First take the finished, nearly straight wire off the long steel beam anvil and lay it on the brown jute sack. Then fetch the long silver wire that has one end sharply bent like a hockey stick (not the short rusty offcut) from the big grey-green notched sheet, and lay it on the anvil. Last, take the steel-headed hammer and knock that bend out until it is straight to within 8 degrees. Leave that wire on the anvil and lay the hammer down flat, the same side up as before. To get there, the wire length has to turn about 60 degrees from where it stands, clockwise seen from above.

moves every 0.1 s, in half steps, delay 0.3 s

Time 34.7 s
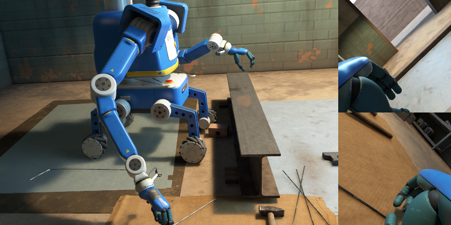C520 R482689503507599488555486418006t518532607i518562607m506544574e430588577 L598615734537593494408538514028t515475625i521432625m504432625e499608793

R519412588491522496500e444508580
R519414590491522496500e455510576
R517418590491522496500e465516574
R518420586491522496500e476518566
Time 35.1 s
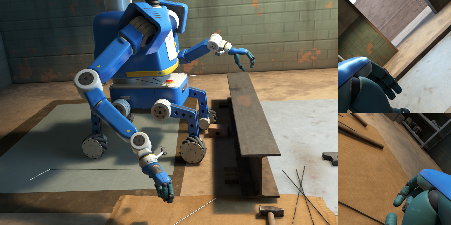C520 R485673517508598483545482412006t518531606i518562608m506544574e415586590 L598615734537593494408538514028t515475625i521432625m504432625e499608793

R517428578493520495500
R513446561495514497500
R509466539498510498500
R504484520
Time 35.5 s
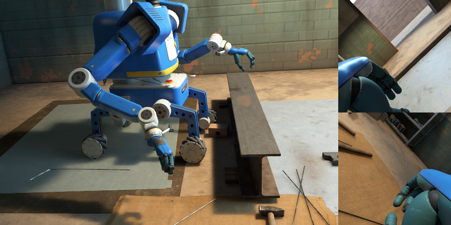C520 R489656534507597476531475408006t518531606i518562608m506544574e406588604 L598615734537593494408538514028t515475625i521432625m504432625e499608793

hold
hold
R500502500
hold
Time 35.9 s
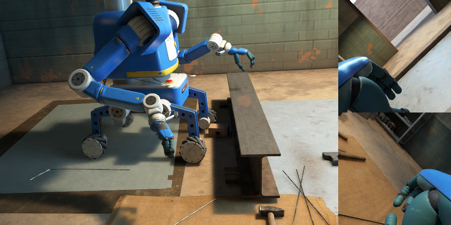C520 R490648542507596473523473407006t518531606i518562608m506544574e405590611 L598615734537593494408538514028t515475625i521432625m504432625e499608793

hold
R500502500
R500504500
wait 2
R500500502
hold
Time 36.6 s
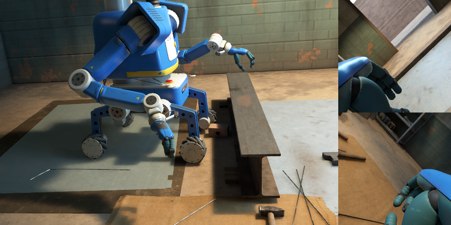C520 R490648542507596474523473407006t518531606i518562608m506544574e405590611 L598615734537593494408538514028t515475625i521432625m504432625e499608793

hold
R500500500 B497501500
B491504500
B482507500
B474510500
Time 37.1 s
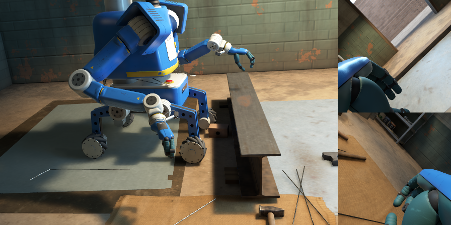C520 R491648542507596474523473407006t518531606i518562608m506544574e405591611 L598615734537593494408538514028t515475625i521432625m504432625e499608793

B467513500
B460515499
B453518500
B448520500
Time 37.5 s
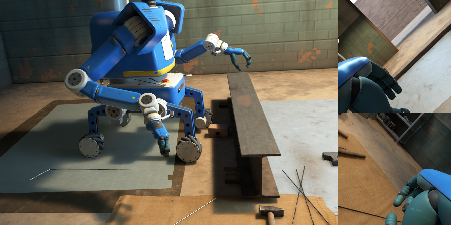C520 R485648547507596474523473407006t518531606i518562608m506544574e400591615 L592615738537593494408538514028t515475625i521432625m504432625e493608797

B442522500
B439523500
B436525500
B435526499
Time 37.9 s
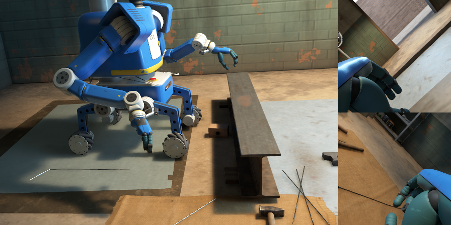C520 R468648558507596474523473407006t518531606i518562608m506544574e383591627 L575614750537593494408538514028t515475625i521432625m504432625e477608809

B433526499
B433526500
B433526500
B435526500
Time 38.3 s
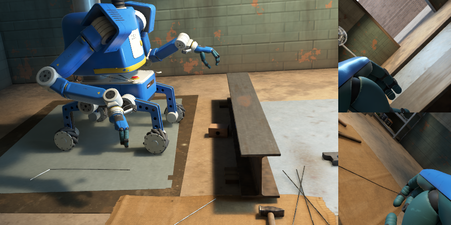C520 R444648575507596474523473407006t518531606i518562608m506544574e360591643 L552615766537593494408538514028t515475625i521432625m504432625e453608825

B439524500
B441523500
B446521499
B451519499
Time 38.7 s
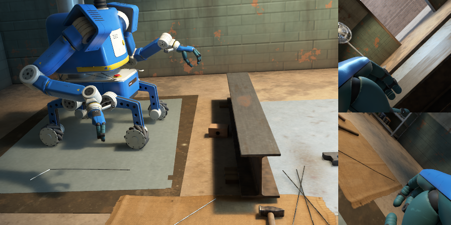C520 R419648592507596473523473407006t518531606i518562608m506544574e335591660 L527614784537593494408538514028t515475625i521432625m504432625e429608843

B457516500
B465514500
B472511500
B479508500
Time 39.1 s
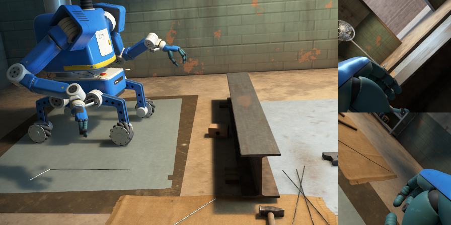C520 R399648606507596473523473407006t518531606i518562608m506544574e314591675 L507615798537593494408538514028t515475625i521432625m504432625e408608857

B487505500
hold
hold
hold
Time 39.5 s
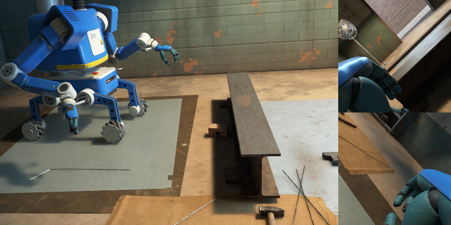C520 R388648614507596473523472407006t518531606i518562608m506544574e303591683 L496615806537593494409538514028t515475625i521432625m504432625e397608865

hold
R500504500
R497514505500504500500
R494528509500510500500
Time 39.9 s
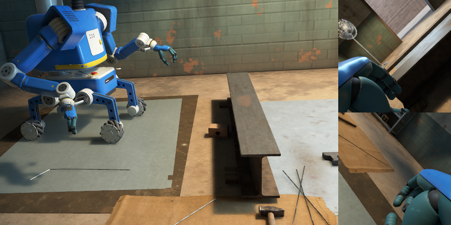C520 R387648615507596474523473407006t518531606i518562608m506544574e302591683 L495615806537593494408538514028t515475625i521432625m504432625e396608865

R489548518502520500500
R486566525502526500500
R483582530502532500500e536556552
R482588532502532502500
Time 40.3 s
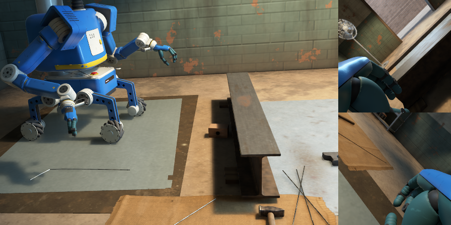C520 R386651616506596473519473406006t518531606i518562608m506544574e303593685 L495615806537593494408538514028t515475625i521432625m504432625e396608865

R482586532502532502500
R483578530502530502500
R488560523502524500500
R491542516502516500500
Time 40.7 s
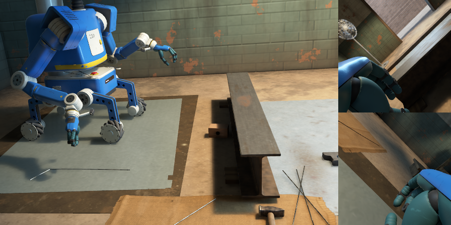C520 R382666622500597474499474403006t518531606i518562608m506544574e310603695 L495615806537593494408538514028t515475625i521432625m504432625e396608865

R495522507500508500500
R498510502
R500504500
hold
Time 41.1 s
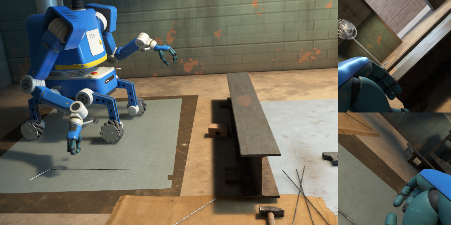C520 R380677626497597476485476404006t518531606i518562608m506544574e317610703 L495615806537593494408538514028t515475625i521432625m504432625e396608865

hold
R500516500504500499500
R502532500508500499500e506502489
R504552501510500498500e513508483
R504562501512502498500
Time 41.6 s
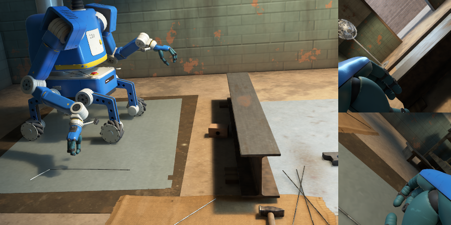C520 R380678626496597476485475404006t518531606i518562608m506544574e317611703 L495615806537593494408538514028t515475625i521432625m504432625e396608865

R504560501512502498500
R504546499510500498500
R502528502
hold
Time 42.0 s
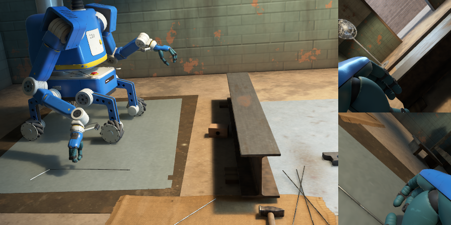C520 R380688626497598483484482403006t518531606i518562608m506544574e320612701 L495615806537593494408538514028t515475625i521432625m504432625e396608865

hold
hold
R500508498
R502514498500502500500
R502518498
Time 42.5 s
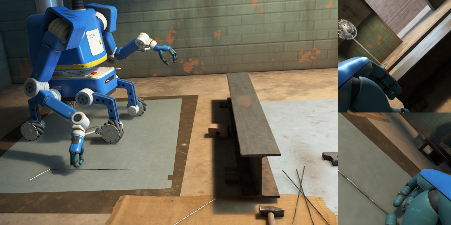C520 R381692627498599486484486402006t518531606i518562608m506544574e322613700 L495615806537593494408538514028t515475625i521432625m504432625e396608865

R502518500
R500514500
R502506500
hold
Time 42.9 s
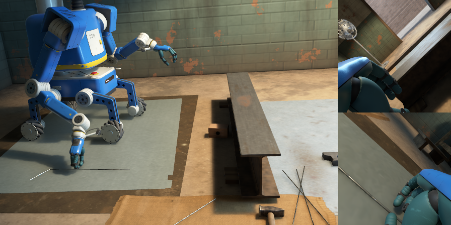C520 R381694626497599486483486402006t518531606i518562608m506544574e323614699 L495615806537593494408538514028t515475625i521432625m504432625e396608865

hold
R500504500
R500506500
R500508500
R500508500
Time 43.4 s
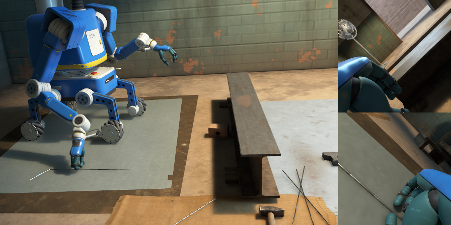C520 R381695626497599486483486402006t518531606i518562608m506544574e324615699 L495615806537593494408538514028t515475625i521432625m504432625e396608865

R500508498
hold
Rt500500501
hold
hold
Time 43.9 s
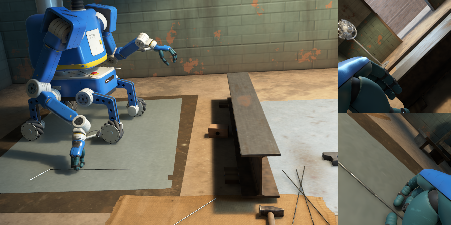C520 R381696626498599486483486402006t517532605i518562608m506544574e325615699 L495615806537593494408538514028t515475625i521432625m504432625e396608865

Rt500504501i500495500
hold
Rt500504501
Ri500495500
hold
Rt500496500i500495500
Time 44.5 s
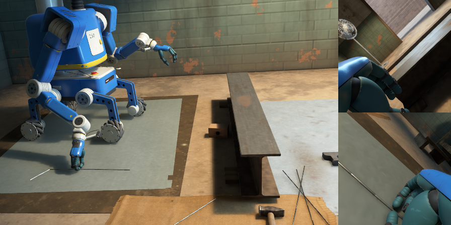C520 R381696626498599486483486402001t517535606i518558608m506544574e325615699 L495615806537593494408538514028t515475625i521432625m504432625e396608865

Rt500497500i500499499
Rt501500499i501498498m500500499
R500506502t501505499i501496497m500500497
R500508500t501507497i501493496
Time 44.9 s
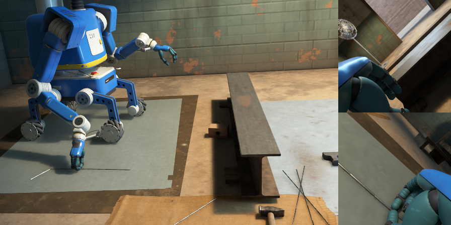C520 R381696626498599486483486402000t517536605i519554608m506544574e325615699 L495615806537593494408538514028t515475625i521432625m504432625e396608865

Rt501506498i501494497m500500497
Rt501506498i501493497m500500497
Rm500500497
R500508500m500500497
Rt501507497m500500497
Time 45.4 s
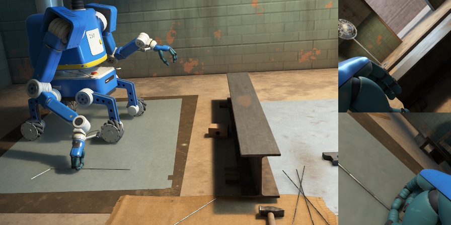C520 R381697626498599486483486402000t518537605i519553606m507544571e325615699 L495615806537593494408538514028t515475625i521432625m504432625e396608865

hold
Rt501507497i501492495m500500497
hold
hold
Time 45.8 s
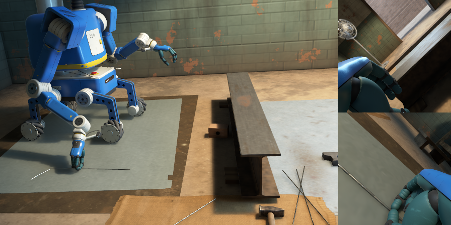C520 R381697626498599486483486402000t517538605i519552607m507544567e325615699 L495615806537593494408538514028t515475625i521432625m504432625e396608865

R498498500m500501498
R500486500
R506472499500498500500
R515456495498494500500
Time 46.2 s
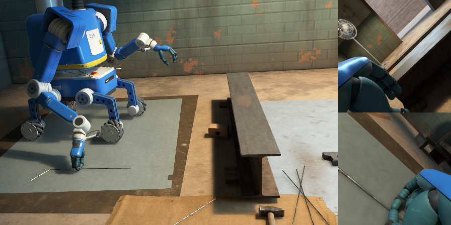C520 R381697626498599486483486402000t517538605i519552607m507544564e325615699 L495615806537593494408538514028t515475625i521432625m504432625e396608865

R529440490496488501500
R544422488494482499500e481484475
R557410487494476499500
R561406490494474501500
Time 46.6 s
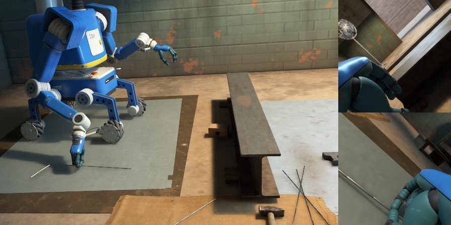C520 R383692626498599486485486402000t518538605i519552607m507545563e323614699 L495615806537593494408538514028t515475625i521432625m504432625e396608865

R568408495494472501500
R575410500496470499500
R581416507496468499500e503488449
R584420513496466499500
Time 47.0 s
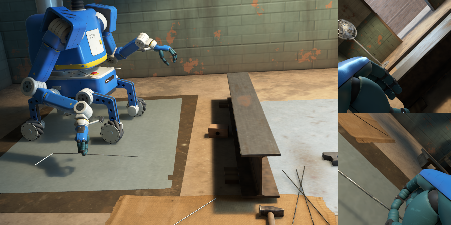C520 R392675623500598482499482402000t518538605i519552607m507545563e320611694 L495615806537593494408538514028t515475625i521432625m504432625e396608865

R585424517496466499500
R587428520495464497500
R588430522497464496500
R590430524497464496500e535494436
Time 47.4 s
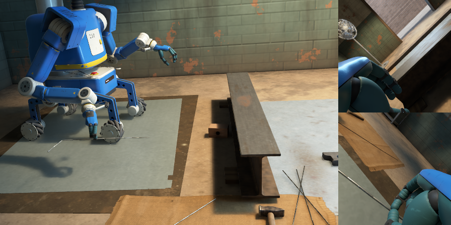C520 R408658624504598479519478404000t518538605i519552607m507545563e321609685 L495615806537593494408538514028t515475625i521432625m504432625e396608865

R590432526498464498500e540492433
R589434532496462499500e547490434
R587440541498460498500
R584446547498460498500
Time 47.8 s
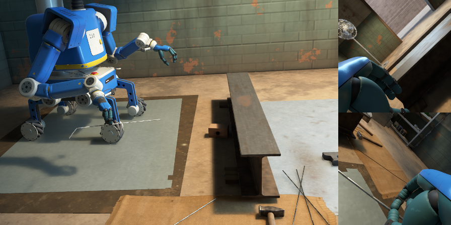C520 R425644629511597478541476412000t518538605i519552607m507545563e327609675 L495615806537593494408538514028t515475625i521432625m504432625e396608865

R580454556500460498500
R575460563500460498500
R568468569500460498500
R565472575500458498500e547490467
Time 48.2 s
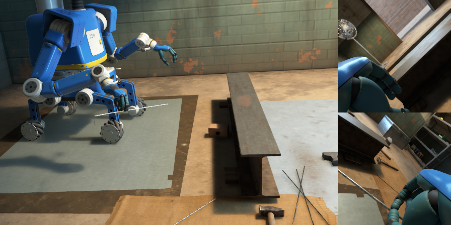C520 R442632636517596480562474426000t518538605i519552607m507545563e336607663 L495615806537593494408538514028t515475625i521432625m504432625e396608865

R562478580500458498500e551490468
R560482580500460500500e554492472
R560482578502460500500
R555482573502464500500
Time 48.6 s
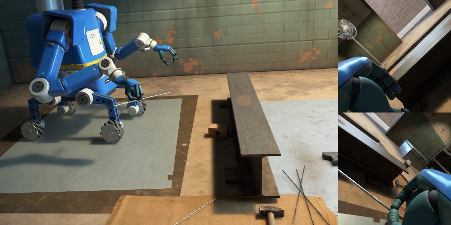C520 R457625650523596485580473446000t518538605i519552607m507545563e346606656 L495615806537593494408538514028t515475625i521432625m504432625e396608865

R541486557502472500500
R528490541500480500500
R514496520
R505500507500496498500
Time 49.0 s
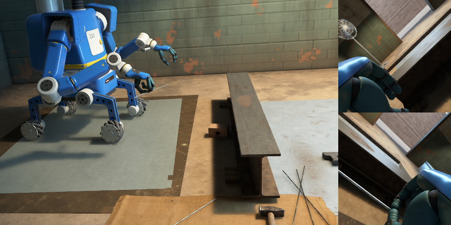C520 R468621665526596491591473468000t518538605i519552607m507545563e357605652 L495615806537593494408538514028t515475625i521432625m504432625e396608865

hold
hold
R500500500502500500500
hold
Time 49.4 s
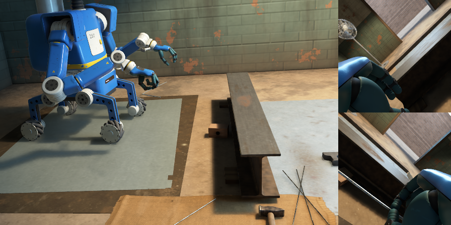C520 R472620671526596493593473477000t518538605i519551607m507545563e362605651 L495615806537593494408538514028t515475625i521432625m504432625e396608865

hold
hold
B501499500
B504495501
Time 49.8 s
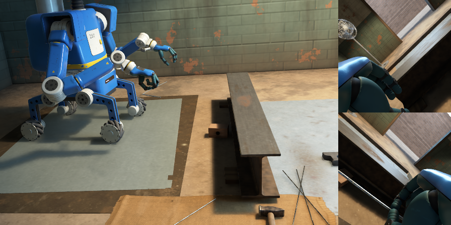C520 R472620671527596494593473477000t518538605i519551607m507545563e362605651 L495615806537593494408538514028t515475625i521432625m504432625e396608865

B508490502
B513484502
B517479503
R498504498500500500500 B521474504
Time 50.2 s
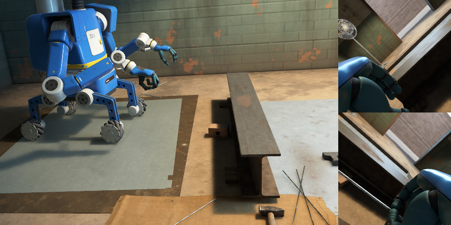C520 R473619670527596494593472477000t518538605i519551607m507545563e362605650 L495615806537593494408538514028t515475625i521432625m504432625e397608865

B526469505
B530464506
B533460507
B537456507
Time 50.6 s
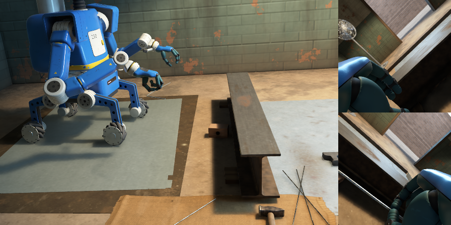C520 R478619661527596494593472478000t518538605i519551607m507545563e368605640 L499615797537593494408538513028t515475625i521432625m504432625e400608855

B539453507
B542450508
B544448509
B546445509
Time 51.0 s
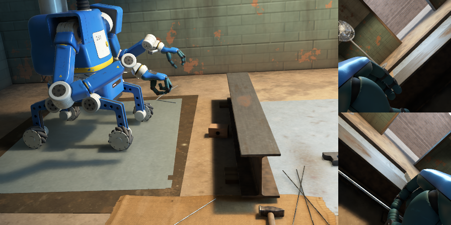C520 R489620644527596494594472479000t518538605i519551607m507545563e379605621 L508615780537593495408538512028t515475625i521432625m504432625e408608837

B547444509
B548443509
B549442509
B547443509
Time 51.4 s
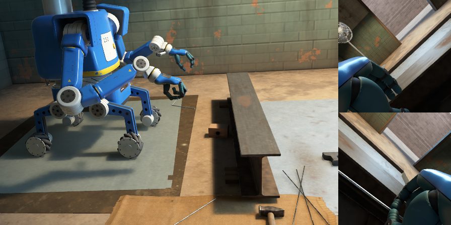C520 R505620622527596495594473482000t518538605i519551607m507545563e395605596 L521615758537593496408538509028t515475625i521432625m504432625e419608812

R500500500 B547444509
B547444510
B544447509
B542449508
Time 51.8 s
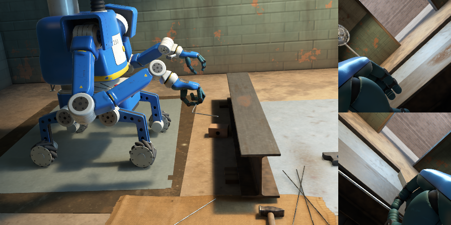C520 R523620597527596496595473484000t518538605i519551607m507545563e414605569 L535615734537593497408538507028t515475625i521432625m504432625e431608785

B541452508
B539454507
B535458507
B532462507
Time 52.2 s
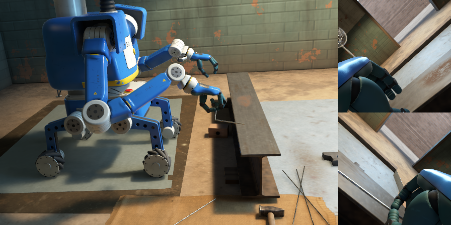C520 R540620575527596497595473487000t518538605i519551607m507545563e432605543 L548615712537593498407538505028t515475625i521432625m504432625e444608760

Rt501507498i502492495 B527467505
B524471504
B520476504
B516481503
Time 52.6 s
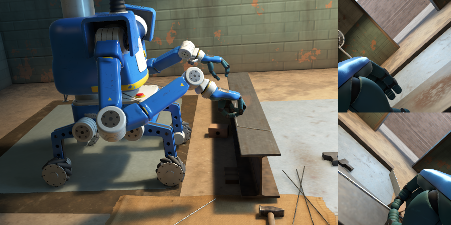C520 R555620557527596497596473489000t518538605i519551607m507545563e447605523 L560615695537593499407537503028t515475625i521432625m504432625e454608741

B511486502
B506492501
hold
hold
